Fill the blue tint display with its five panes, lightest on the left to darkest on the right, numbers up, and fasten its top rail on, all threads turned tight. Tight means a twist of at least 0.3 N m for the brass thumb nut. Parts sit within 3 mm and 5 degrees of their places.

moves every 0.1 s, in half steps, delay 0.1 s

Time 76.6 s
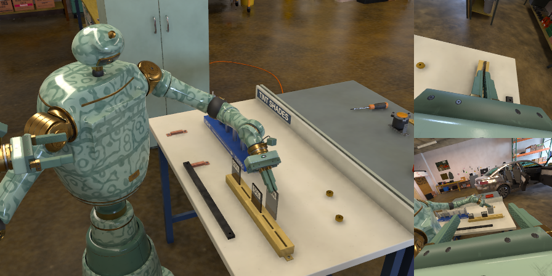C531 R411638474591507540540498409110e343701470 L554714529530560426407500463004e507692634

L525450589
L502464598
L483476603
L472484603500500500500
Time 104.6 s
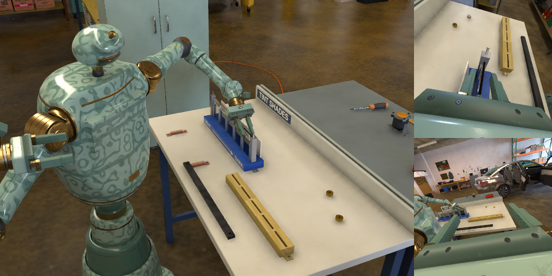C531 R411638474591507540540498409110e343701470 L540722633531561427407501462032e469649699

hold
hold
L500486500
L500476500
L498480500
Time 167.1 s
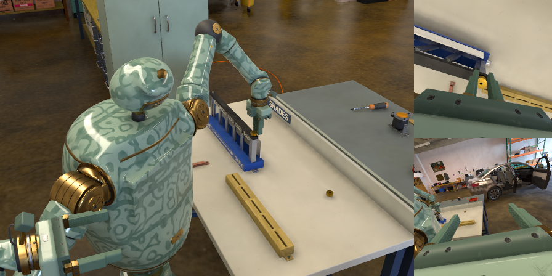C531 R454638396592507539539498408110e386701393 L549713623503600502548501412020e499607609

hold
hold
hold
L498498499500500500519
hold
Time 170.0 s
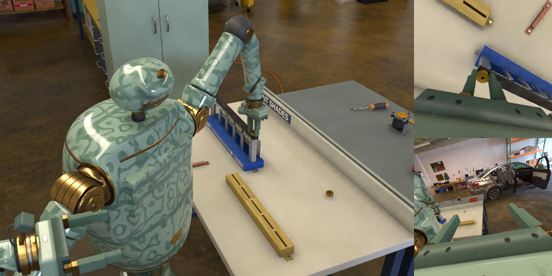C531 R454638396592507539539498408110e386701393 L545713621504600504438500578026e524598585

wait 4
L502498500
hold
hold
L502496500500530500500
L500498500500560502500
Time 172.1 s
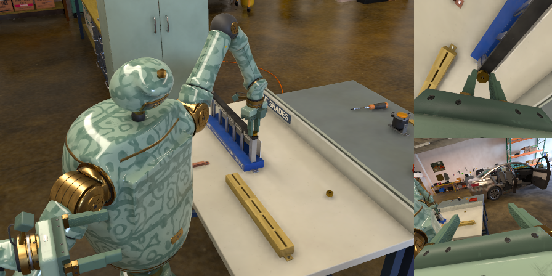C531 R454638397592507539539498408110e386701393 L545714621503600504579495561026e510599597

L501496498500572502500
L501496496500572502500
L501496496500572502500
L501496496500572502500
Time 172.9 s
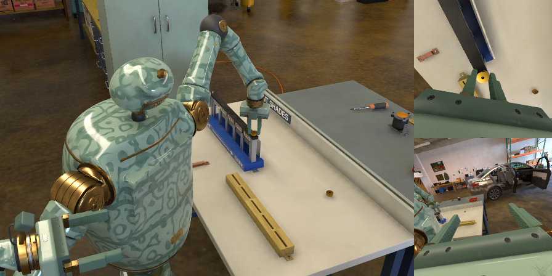C531 R454638397592507539539498408110e386701393 L545714622504600504595497468026e503601603

L499496496501574504500e476512520
L500498498503572503500
L500498500500474498500
hold
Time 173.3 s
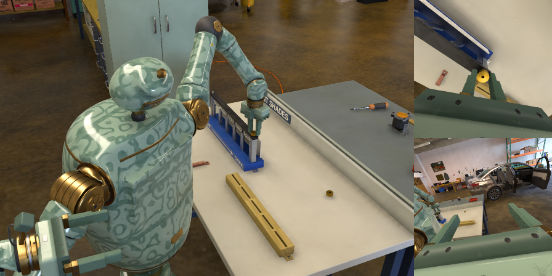C531 R454638396592507539539498408110e386701393 L545713621504600504567500426026e500603606

hold
hold
hold
L500500500500518500500
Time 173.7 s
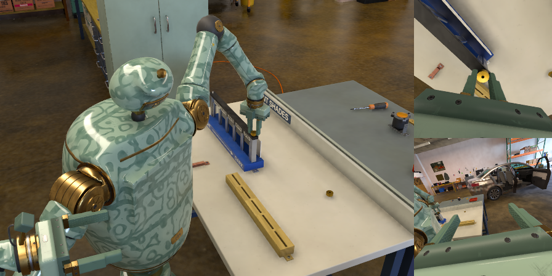C531 R454638396592507539539498408110e386701393 L545713621504600504583499444026e500603605

L500500500500532500500
L500500500500526500500
hold
hold
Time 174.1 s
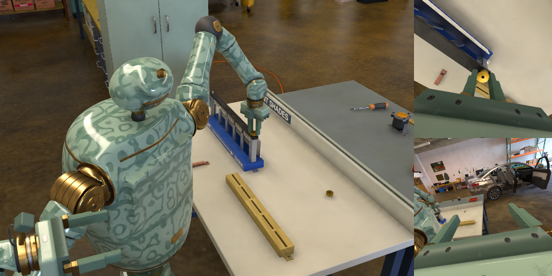C531 R454638396592507539539498408110e386701393 L545713621504600504573499431025e499603606

hold
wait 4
L500502500500510500500
L500502500500518502500
hold
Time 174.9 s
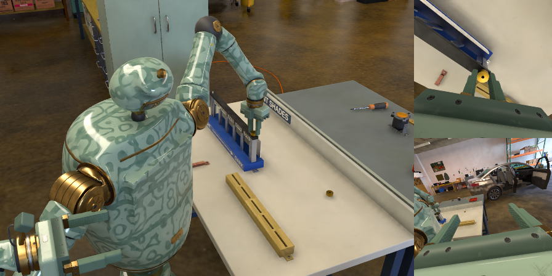C531 R454638396592507539539498408110e386701393 L545713621504600504571499429025e499603606

L500500500500506500500
hold
hold
L500500500500510500500
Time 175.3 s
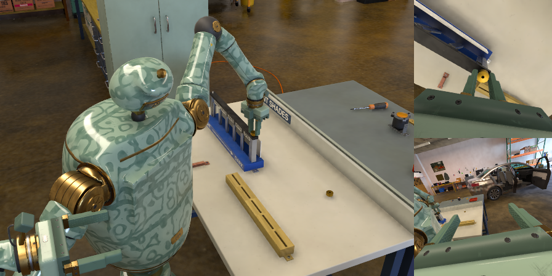C531 R454638396592507539539498408110e386701393 L545713621504600504567500425025e499604606

L500500500500518500500
L500500500500516500500
hold
hold
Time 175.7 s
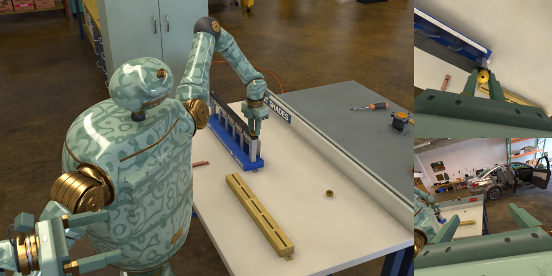C531 R454638396592507539539498408110e386701393 L545714621504600503560500420025e498604607

L500500500500514502500
L500500500502526501500
L500500500502522500500
hold
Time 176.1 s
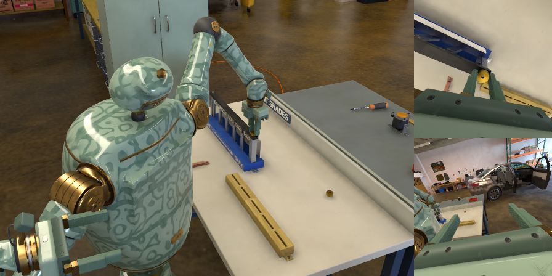C531 R454638396592507539539498408110e386701393 L545714621504600504552501414025e497604607

hold
L498500500500502502521
hold
L500500500500502500500
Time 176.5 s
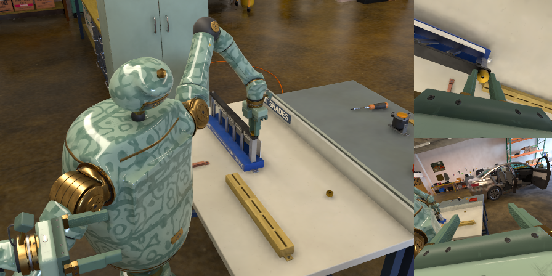C531 R454638396592507539539498408110e386701393 L545714621504600504550501413046e498604607

hold
hold
hold
Le493506506
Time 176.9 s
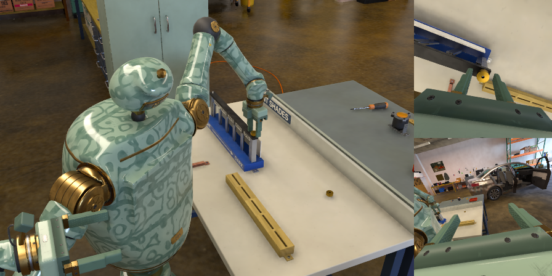C531 R454638396592507539539498408110e386701393 L545714621504600504549501413046e497604607

Le475518518
Le462530529
L500498502e458536532
L502498501e460540532
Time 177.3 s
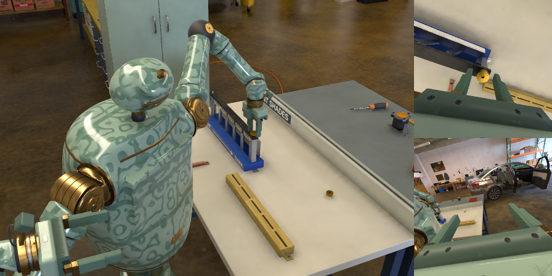C531 R454638396592507539539498408110e386701393 L545714621504600503550501413046e493608611

Le460546532
L502500500502500500500e462550529
Le463552527
L502498500e465554527
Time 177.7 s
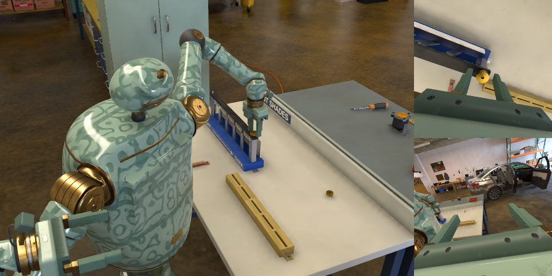C531 R454638396592507539539498408110e386701393 L545714621504600504550501413046e484617618

L502494501e472550521
L502486501e482528510
L505474497
L525464482500494500500
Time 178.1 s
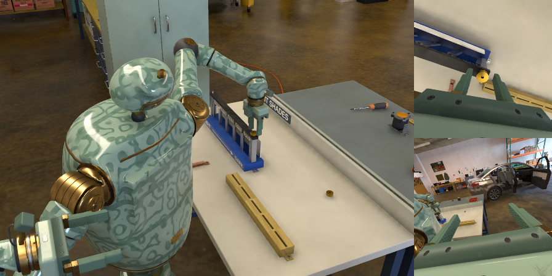C531 R454638397592507539539498408110e386702393 L545712621504600503550501413046e478627622

L545464465500486500500
L569482451500478500500
L583504444500476500500
L590514438498474500500
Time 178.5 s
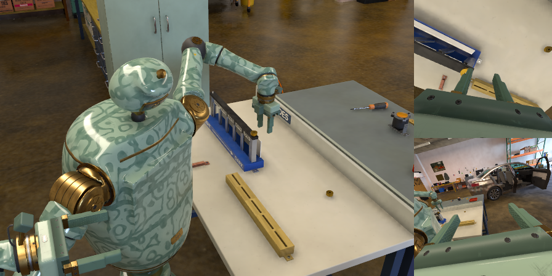C531 R453638396592507539539498408110e386701393 L557706613504600504560501420046e486626621

L588514438498474499500
L586518439500474498500
L586524439500474498500
L585534441498476500500
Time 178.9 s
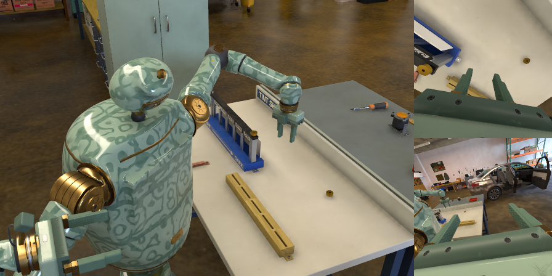C531 R454638396592507539539498408110e386701393 L576710600502600503574501432046e507634620

L581544442498476500500
L578554445498478499500
L572562448498478499500
L571566451498480500500
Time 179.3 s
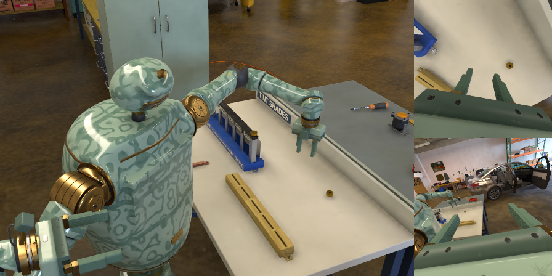C531 R454638396592507539539498408110e386701393 L595722586501600501586500448046e529655613

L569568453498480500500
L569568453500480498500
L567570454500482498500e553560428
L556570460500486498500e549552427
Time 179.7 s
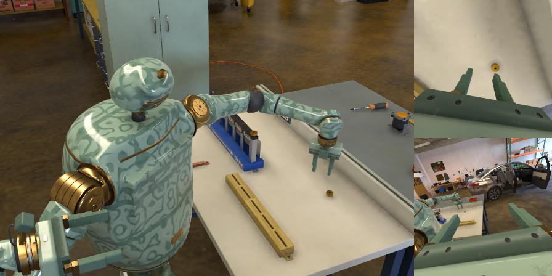C531 R454638396592507539539498408110e386701393 L609737576499600499592501462046e542672598

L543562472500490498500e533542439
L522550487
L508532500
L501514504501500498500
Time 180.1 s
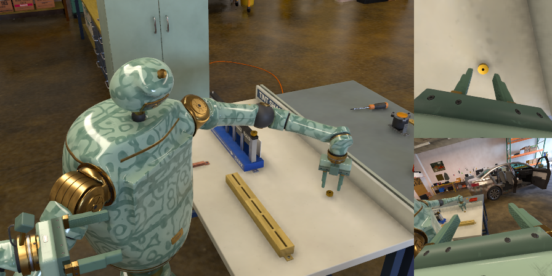C531 R454638396592507539539498408110e386701393 L615748572499600499594500466046e546678589

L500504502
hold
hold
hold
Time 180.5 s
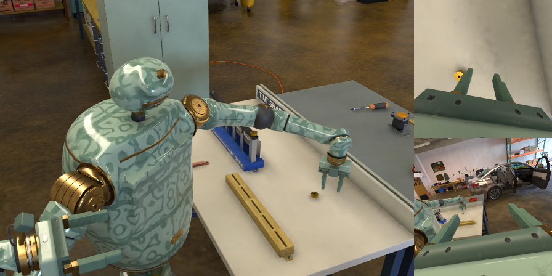C531 R454638396592507539539498408110e386701393 L615748572500600499594500466046e546679589

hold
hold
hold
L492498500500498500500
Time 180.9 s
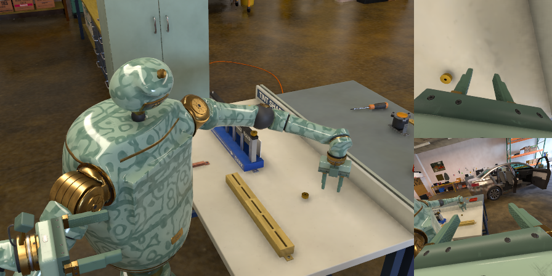C531 R454638396592507539539498408110e386701393 L615748572500600500594500466046e546679589

L481500498500494498500
L462500494498488499500
L443498495498482499500
L437498494500480500500
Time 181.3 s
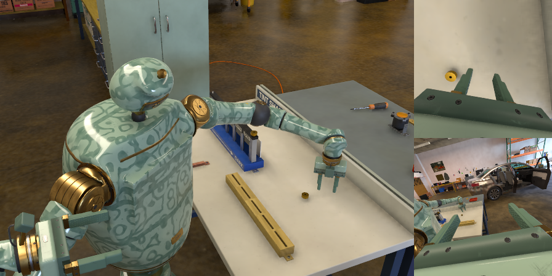C531 R454638396592507539539498408110e386701393 L609748571501600499596499472046e543678594

L437498494500482500500
L454500494498488500500
L470500497498492500500
L487498499
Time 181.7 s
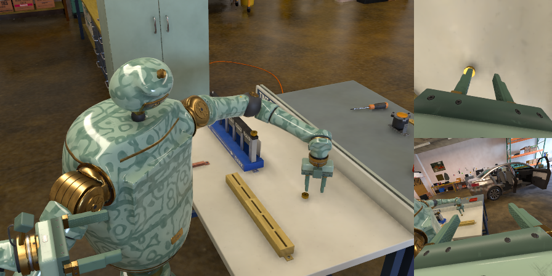C531 R454638396592507539539498408110e386701393 L598748570502600499599498483046e537673603

hold
hold
hold
hold
L485498499500498502500
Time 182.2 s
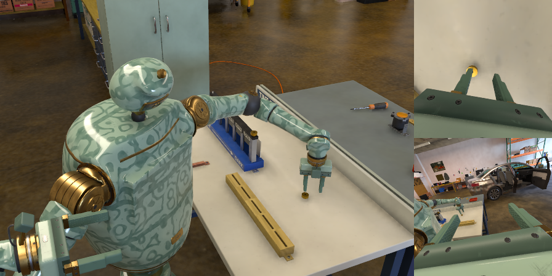C531 R454638396592507539539498408110e386701393 L597748570502600499599498484046e536672604

L473498498
L469498497
L470498497
L481498498
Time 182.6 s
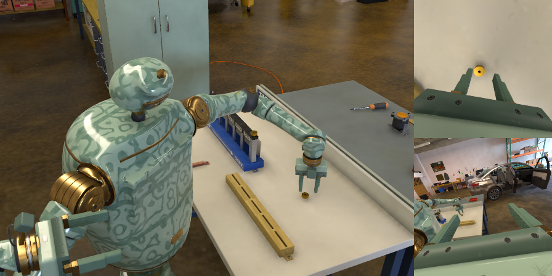C531 R454638396592507539539498408110e386701393 L592748570501600499599499485046e534670606

L494500499500500502500
hold
L500500500
hold
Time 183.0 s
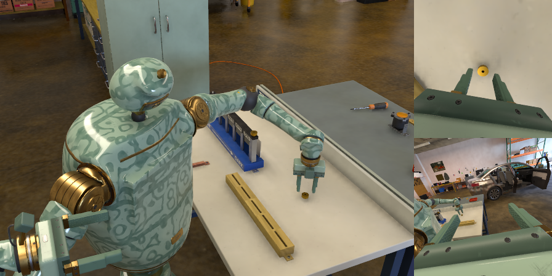C531 R454638396592507539539498408110e386701393 L591748569500600499599500485046e534669607

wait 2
L500512500500498498500
L502524500
L500530500
L500526500
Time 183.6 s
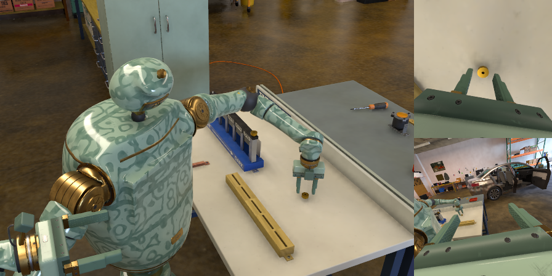C531 R454638396592507539539498408110e386701393 L591751569501600499599499486046e534671606

L500516500
hold
hold
L500498500500500500460
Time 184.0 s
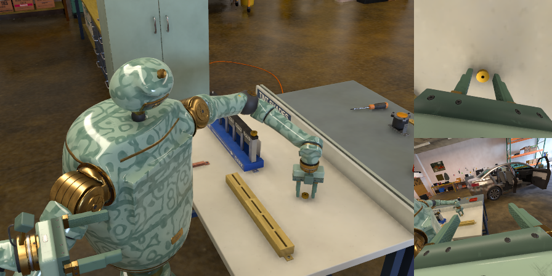C531 R454638396592507539539498408110e386701393 L591754569501600499599499486046e534672606

L500498500500500500460
L500498500500500500460
hold
hold
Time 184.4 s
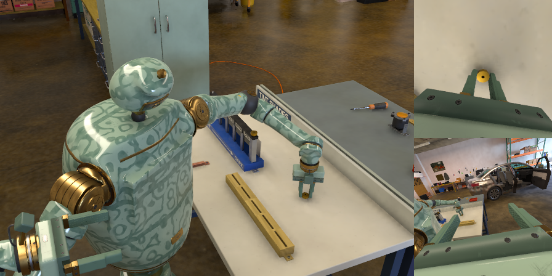C531 R454638396592507539539498408110e386701393 L591754569501600499599499486026e534672606

hold
L500488500
L500474500
L500450502
L500428502
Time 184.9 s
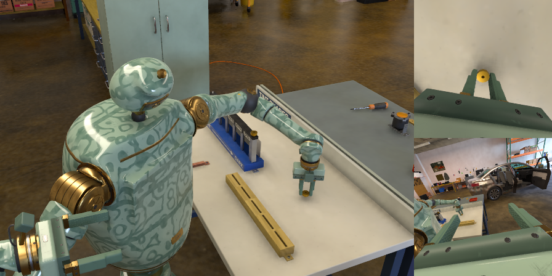C531 R454638396592507539539498408110e386701393 L591751569501600499599499486026e534671606

L500410500
L500400500
L500398500
L500398502
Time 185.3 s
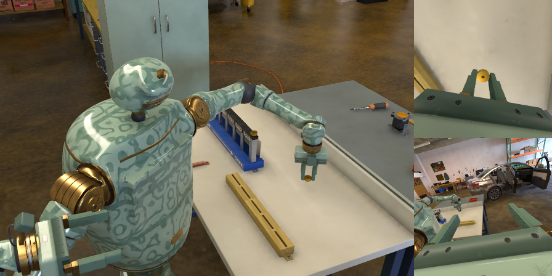C531 R454638396592507539539498408110e386701393 L591728569501600499599499486026e532660610

L500406502
L500420500500500500500
L500444500
L500466500
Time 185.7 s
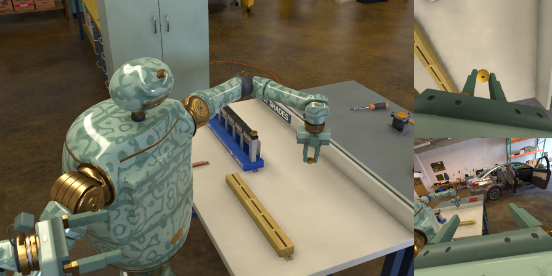C531 R454638396592507539539498408110e386701393 L591712570501600499599498486026e531657611

L500484500
L500494500
L500498500
hold
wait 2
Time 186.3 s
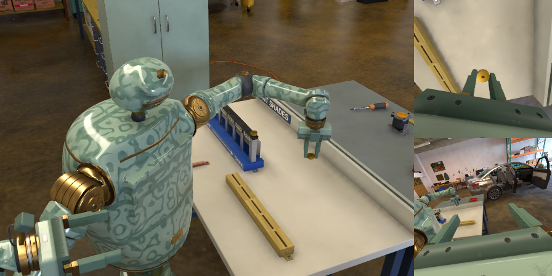C531 R454638396592507539539498408110e386701393 L591709570501600499599499486026e531656611

B498501500
B493505500
B486511500
B479517500
B473522501
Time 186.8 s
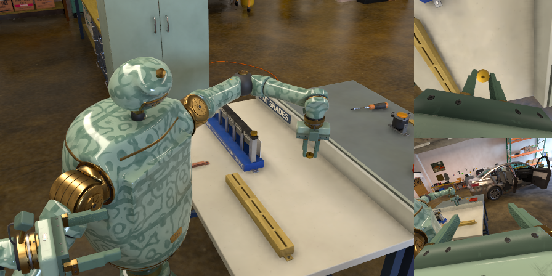C531 R452638400592507539539498408110e383701399 L589709574501600499599499486026e529656617

B468525501
B466527500
B465528500
B465528501
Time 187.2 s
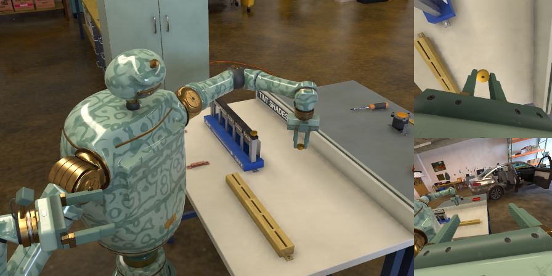C531 R446638417592507539539498408110e377701416 L583709591501600499599499486026e522656634

B467526501
B471522500
L501498496502500500500 B475519500
B482514501
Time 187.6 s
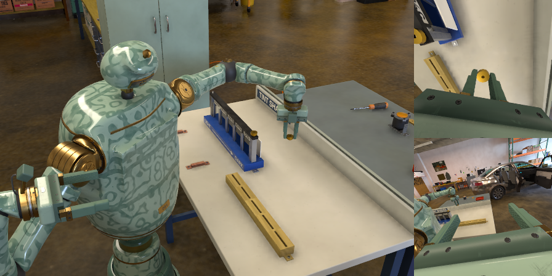C531 R440638432592507539540497408110e373701428 L577709606501600499599499486026e517656647

B490508501
L501500498
hold
hold
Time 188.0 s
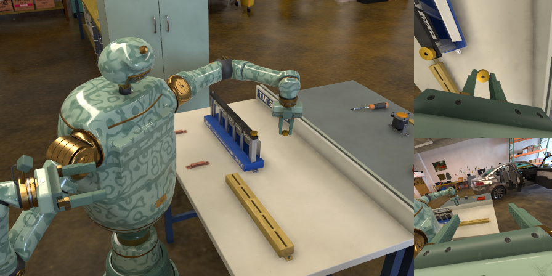C531 R438638438592507539540498408110e370701434 L575709612501600499599499486026e515656653

hold
hold
hold
hold
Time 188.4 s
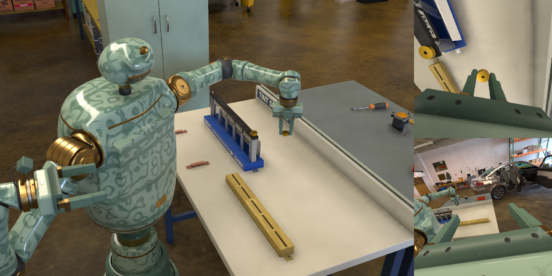C531 R438638438592507540540498408110e371701434 L575709612501600499599499486026e515656653

hold
hold
L494498512500492500500
L485498524500484500500
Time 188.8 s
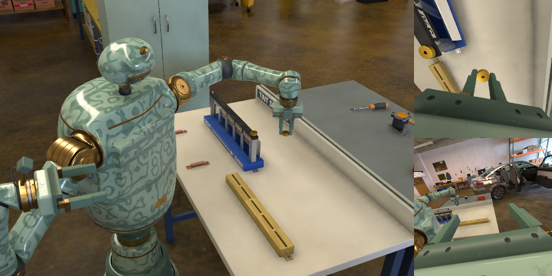C531 R438638438592507539540498408110e371701434 L575709612501600499599499486026e515656653

L472496546500470500500
L462492566500454500500
L453492583500442502500
L449492590500438502500
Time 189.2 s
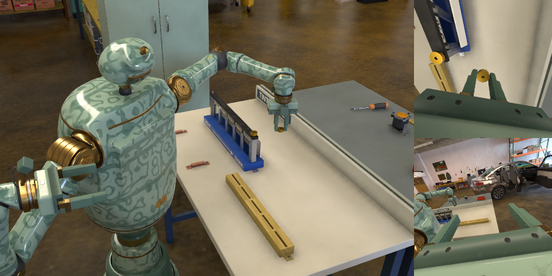C531 R438638438592507540540498408110e371701434 L569709623502600500599498513026e504642658

L445490591500436500500e427448521
L446490593500436500500
L446492593500436502500
L448492594500434502500
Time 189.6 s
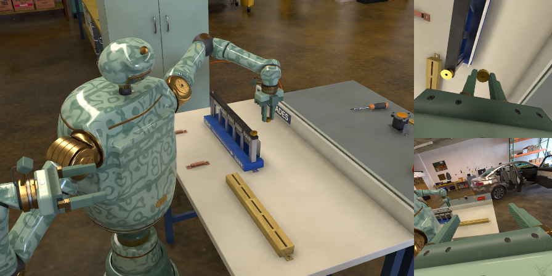C531 R438638438592507540540498408110e371701434 L559707640502600500585499552026e492634662

L449490592500436500500
L447490592500436500500
L446490593500436502500
L447492592502436501500e453494503
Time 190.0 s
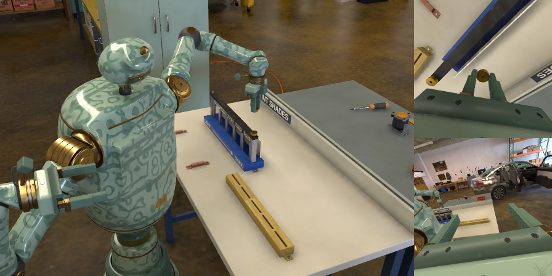C531 R438638438592507540540498408110e371701434 L546705662501600499545500589026e476627663

L449492592502436501500
L449492592500436500500
L447490592500436500500
L447492590502436500500
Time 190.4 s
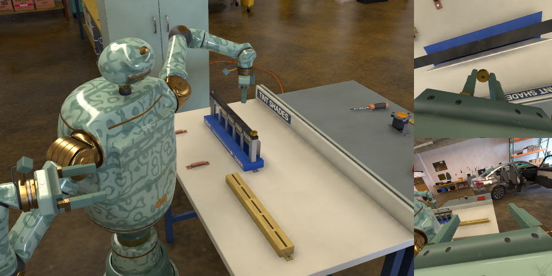C531 R438638438592507540540498408110e371701434 L535704682501600499499501600026e468627663

L447492590502434500500e480506503
L447494590502432501500e484512504
L445498589500430502500
L440500588500428500500
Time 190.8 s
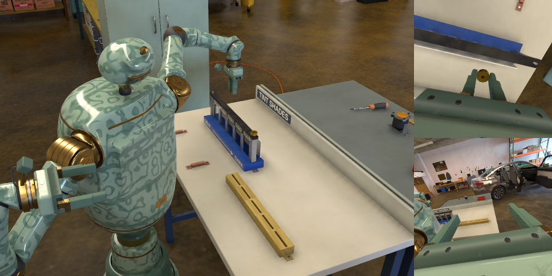C531 R438638438592507540540498408110e371701434 L523703702501600500451501587026e465629664

L436504587502424500500
L437508580502422501500
L448512561500436502500e519506502
L461514544500454502500e542484494
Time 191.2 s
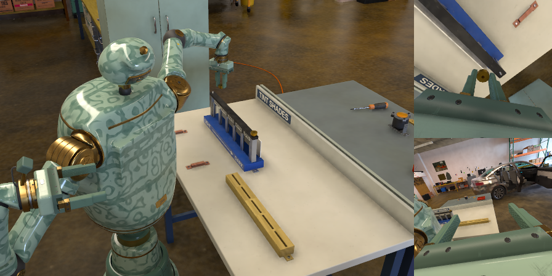C531 R438638438592507540540498408110e371701434 L509704719501600500412501547026e466632665

L467514536500462502500e552484494
L477516526502472500500e538494497
L489520515502486500500e523504501
L495516505500496500500e515504501
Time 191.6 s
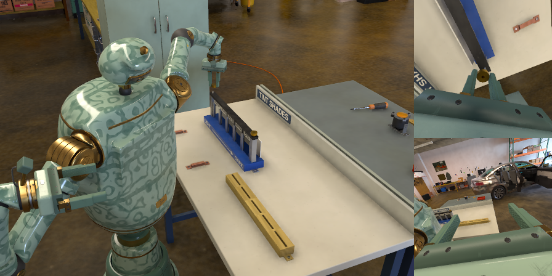C531 R438638438592507540540498408110e371701434 L504708726501600500403501525026e474630664

Le510502500
L500500500500500500500
hold
hold
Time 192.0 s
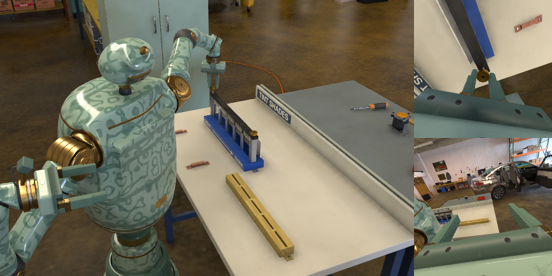C531 R438638438592507539540498408110e371701434 L504709727501600500403501524026e475631664

hold
L500502498
L499504496
L497506495
L497508495501500498500e501490498
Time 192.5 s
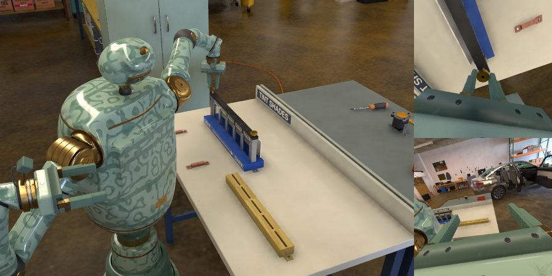C531 R438638438592507539540498408110e371701434 L504710726501600500403501524026e475631664

L497508497
L498508499
L500510500
L500510500
